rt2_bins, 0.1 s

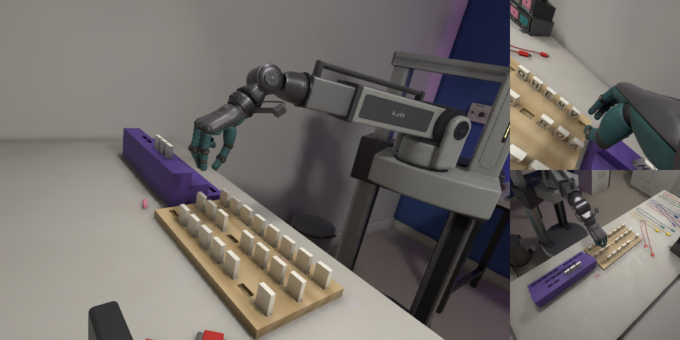R 668 -342 960, 11 -2 -99, 96 -27 12, 19, tips 15 30 122, 23 65 123, 6 64 123, -9 32 79, -18 33 70. Base. Camera 1192 92 1200, -81 -49 -33, -56 81 17

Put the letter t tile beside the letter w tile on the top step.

0 134 149 125 127 130 126 201 128 128 128 128 128 128 128 128 128 128 128 128 128 128 128 128 128 128
